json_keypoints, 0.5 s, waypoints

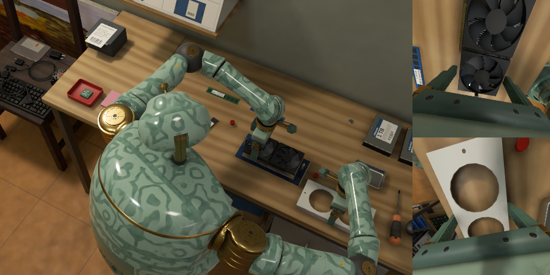R 524 -297 25, 1 0 -100, 95 32 1, 108. L 505 22 53, -1 0 -100, -95 -30 1, 105. Base. Camera -265 -467 1419, 40 39 -83, 73 -69 2
{"right": {"points": [523.0, -297.2, 145.0, 463.3, -317.5, 24.7, 584.2, -276.8, 25.4]}, "left": {"points": [505.6, 22.3, 172.9, 445.1, 3.4, 53.4, 564.1, 41.0, 52.4]}, "base": [0.0, 0.0, 0.000]}

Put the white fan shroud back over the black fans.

{"right": {"points": [523.1, -296.8, 171.4, 466.1, -316.1, 51.1, 581.5, -277.3, 51.8]}, "left": {"points": [506.8, 24.5, 190.0, 446.3, 4.5, 70.7, 564.7, 44.1, 69.4]}}
